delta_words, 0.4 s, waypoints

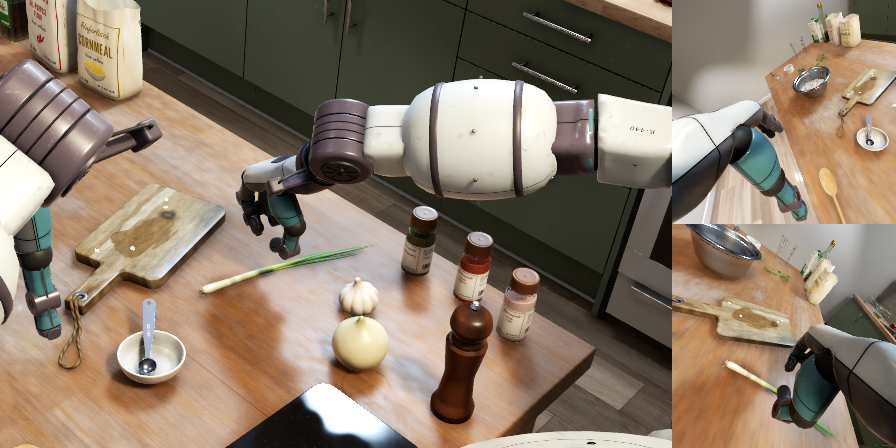R -10 848 1140, 0 100 0, -58 1 81, 14, tips 24 34 133, 26 83 135, 9 54 92. L -250 610 724, 0 100 0, 74 0 -67, 119, tips 22 14 152, 30 -130 154, 6 -130 154. Camera 904, 6 58 81, 99 -10 0

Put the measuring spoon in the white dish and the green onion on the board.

R down 8 cw 1 open 1t500499500i501500500m500500500 L right 0
